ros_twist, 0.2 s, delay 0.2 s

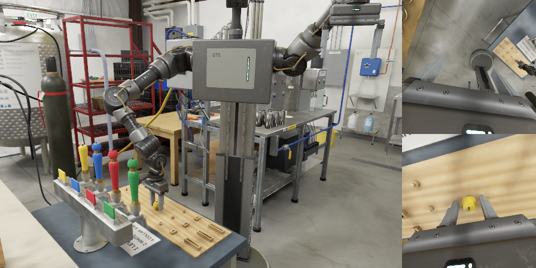R 364 -253 31, 0 0 -100, -43 -90 0, 47. L 493 397 671, 0 0 -100, 0 -100 0, 110. Base. Camera 1350 267 655, -92 -30 -26, -31 95 1

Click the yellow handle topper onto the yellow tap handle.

right_twist: {linear: {x: 0.000, y: 0.000, z: -0.002}, angular: {x: 0.00, y: 0.00, z: 0.00}}
right_gripper: {position: 0.007}
left_twist: {linear: {x: 0.000, y: 0.000, z: 0.000}, angular: {x: 0.00, y: 0.00, z: 0.00}}
left_gripper: {position: 0.110}
cmd_vel: {linear: {x: 0.000, y: 0.000}, angular: {z: 0.00}}
